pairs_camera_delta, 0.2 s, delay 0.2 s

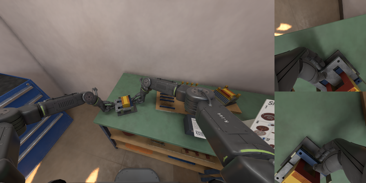R -28 69 705, -85 49 18, 46 52 72, 14, tips 12 26 105, 20 52 105, 6 53 106, -8 34 55, -18 33 50. L -177 102 682, 91 5 42, 33 -72 -62, 14, tips 13 -26 104, 20 -53 105, 5 -53 105, -8 -34 55, -18 -33 50. Base. Head 0 46. Camera 1464, 0 -69 -72

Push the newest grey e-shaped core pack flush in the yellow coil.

R: position x=+0 y=+0 z=+0 grip=+1 thumb thumb_x=+0 thumb_y=+0 thumb_z=+0 index index_x=+0 index_y=+0 index_z=+0 middle middle_x=+0 middle_y=+0 middle_z=+0 ring ring_x=+0 ring_y=+0 ring_z=+0 little little_x=+0 little_y=+0 little_z=+0 | L: position x=+4 y=-6 z=-4 rotation rx=+0.0 ry=+0.0 rz=+0.0 grip=-1 thumb thumb_x=+0 thumb_y=+0 thumb_z=+0 index index_x=+0 index_y=-1 index_z=+0 middle middle_x=+0 middle_y=+1 middle_z=+0 ring ring_x=+0 ring_y=+0 ring_z=-1 little little_x=+0 little_y=+0 little_z=-1 | base forward=+0 left=+0 turn_left=+0.0 | head pan=+0.1 tilt=+0.0
